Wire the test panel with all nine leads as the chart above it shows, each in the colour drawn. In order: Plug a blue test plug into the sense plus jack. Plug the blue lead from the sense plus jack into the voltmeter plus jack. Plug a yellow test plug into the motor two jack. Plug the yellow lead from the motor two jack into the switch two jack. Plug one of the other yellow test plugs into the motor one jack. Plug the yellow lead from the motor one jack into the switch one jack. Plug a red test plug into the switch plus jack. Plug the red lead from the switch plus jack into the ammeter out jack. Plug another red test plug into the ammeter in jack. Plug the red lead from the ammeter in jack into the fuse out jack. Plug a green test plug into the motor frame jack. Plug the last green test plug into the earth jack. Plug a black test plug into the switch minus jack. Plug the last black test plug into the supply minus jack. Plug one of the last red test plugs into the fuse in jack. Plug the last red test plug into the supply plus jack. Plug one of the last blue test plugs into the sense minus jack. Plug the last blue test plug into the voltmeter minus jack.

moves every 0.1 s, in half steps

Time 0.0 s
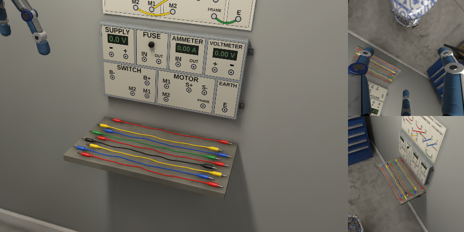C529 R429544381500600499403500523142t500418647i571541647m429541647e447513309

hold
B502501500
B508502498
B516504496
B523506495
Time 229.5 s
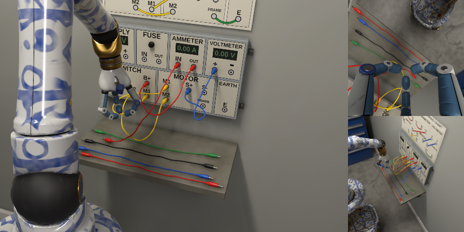C529 R465621460515599496403515519022t500481633i516510632m483509633e450520388

R417578517495504503500e463528552
R417578517496504502500
R419576520496504502500
R423574525497504504500
R435568539497504504500
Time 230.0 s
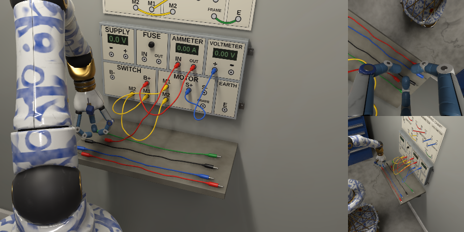C529 R444641465514599491404515522022t500481633i516510632m483509633e440529403

R450560552
R472548565499502503500
R494538577501502502500
R516526581503502501500
R532518578503502501500
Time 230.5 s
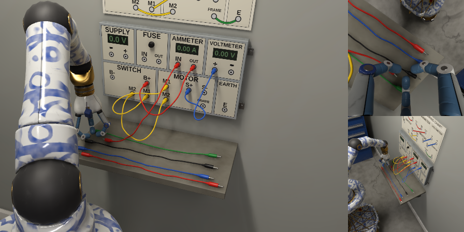C529 R440652483513599490404515524022t500481633i516510632m483509633e437545419

R539510565
R540506549
R534502532
R523500520
R512500510
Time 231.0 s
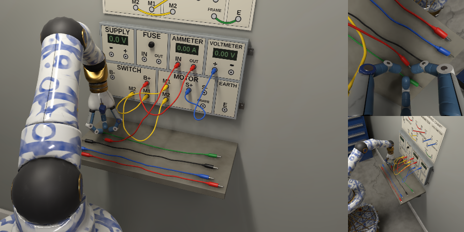C529 R448654493512599490404514524022t500481633i516510632m483509633e442554426

hold
hold
hold
hold
hold
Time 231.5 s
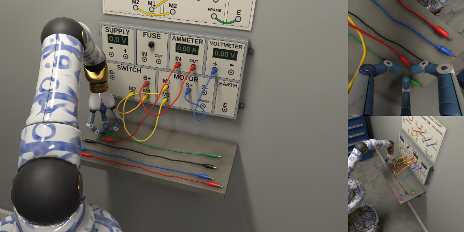C529 R448654493512599490404514524022t500481633i516510632m483509633e442554426

R505502497
R512508492499498498500
R519516488499496498500
R522522487499496498500
R524526486499496498500
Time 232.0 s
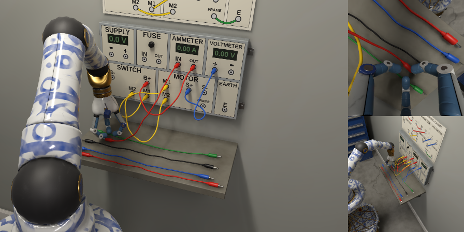C529 R452657491514599490404516522022t500481633i516510632m483509633e443554426

R521528488499496498500
R512524492
R504518496
R501512497
R502506499
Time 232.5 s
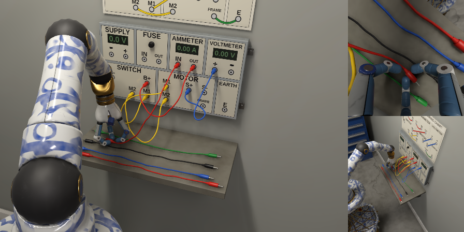C529 R454663489515598490403516520022t500481633i516510632m483509633e444555427

hold
R500500500
hold
hold
R500500500
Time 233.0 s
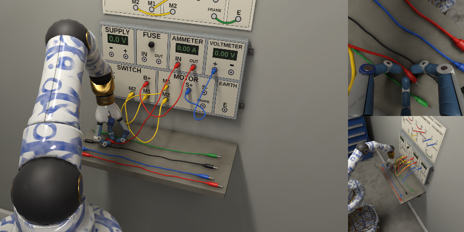C529 R455663489515598490403516520022t500481633i516510632m483509633e444556427

hold
Rt500502500i498499500m502499500
R502500499t500505500i496497500m505498500
R503502501
R503502501t500505500i496497500m505497500
R503502501t500505500i500501500m501499500
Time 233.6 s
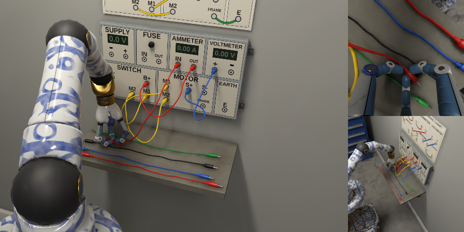C529 R455663489515598490403516520014t500486633i514507633m487507633e444556427

Ri500501500
Rt500505499
Rt500505499
Rt500505500
Rt500505500
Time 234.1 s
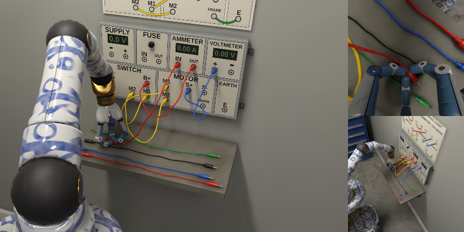C529 R455663489515598490403516520010t500492633i514509633m488507633e444556427

Rt500505500
Rt500506499
Rt500501499i498498499m502499499
Rt500502498i495497497m505497497
Rt500504497i492495495m508495495
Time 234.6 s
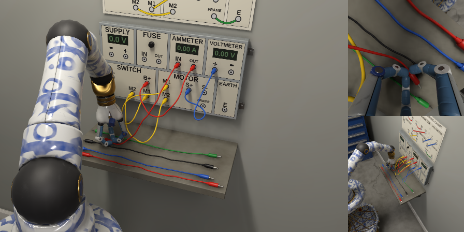C529 R455663489515598490403516520005t500497632i514508633m488507633e444556427

Rt500505496i491495494m509495494
Rt500503498i495497497m505497497
hold
Rt500501499i497498498m503498498
hold
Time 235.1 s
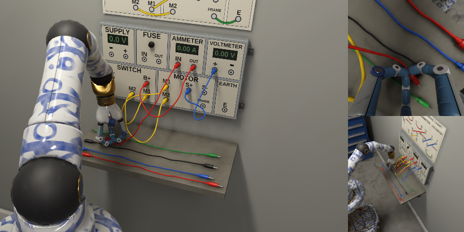C529 R455663489515598490403516520002t500498632i512507632m490505632e444556427

Rt500502499i497498498
hold
hold
R499492498
R498484496i496498498m504498498
R499472485504502500500
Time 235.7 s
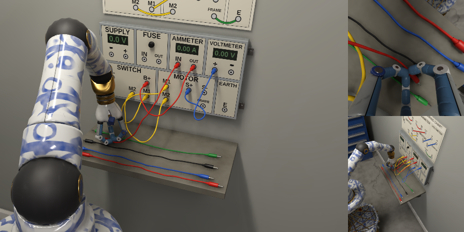C529 R455661489515598490403516520002t500498632i512507632m490505632e444555427

R500462469507506501500e489448465
R500452442512512501500
R498450420513516500500t500503498
R502446410518520500500i495497497m505497497
R506444412518522500500t500504497i494497496
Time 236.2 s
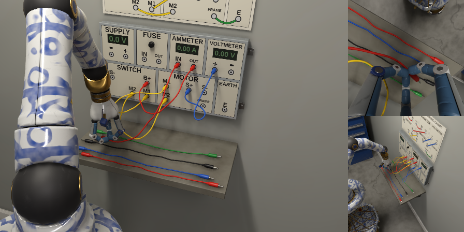C529 R455649472514599502407512535002t500498632i512507632m490505632e442535411

R511436428516528501500m506496496
R516430447514532502500t500505497i493496495m507496495
R522424464515534504500t500506496i492496494m508496494
R526422476513536505500
R529422486512538505500
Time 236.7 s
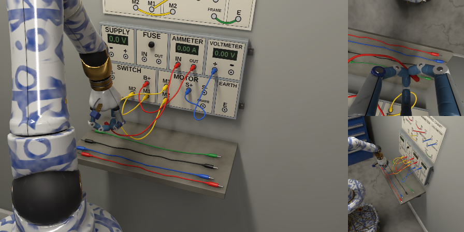C529 R460630461513598513421502562001t500499632i511507632m491506632e445520388

R531426491512538505500i492495495
R535430498512538505500
R537436502510538506500
R538440505510538506500
R538442508510538506500
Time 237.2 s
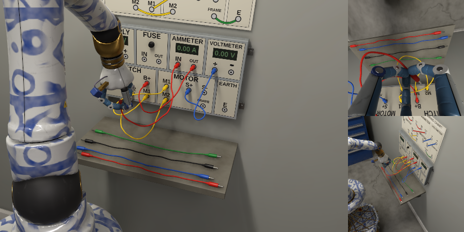C529 R469612461513597519447491584001t500499632i511507632m491506632e449516377

R538442513513538507500t500503498i495496497m505496497
R538448522513536509500t500502499i497498498m503498498
R538460541518532509500i496497498m503497498
R537474562521528507500i496498498
R533486580523522506500i496497497m504497497
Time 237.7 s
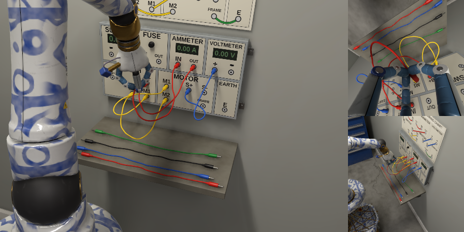C529 R479602472513595529475474593001t500498632i512507633m490506633e451516377

R533496589523516506500t500503498i495497497m505497497
R529504586518510505500t500504497i494497496m506496496
R525508577512506501500t500505497i493496495m507496495e495526563
R519510566t500505496i492496494m508495494
R514508555t500506496i491495494
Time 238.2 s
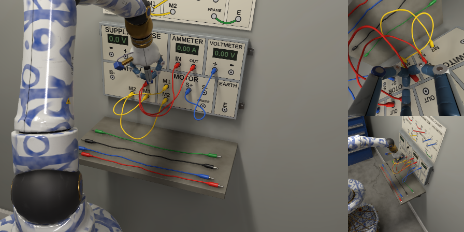C529 R486603492513592538482465592001t500499632i511507632m491506632e450522393

R512506538m508495494
R508504525
Rt500504497i494496496m506496496
Rt500502499i496498498m504497498
hold
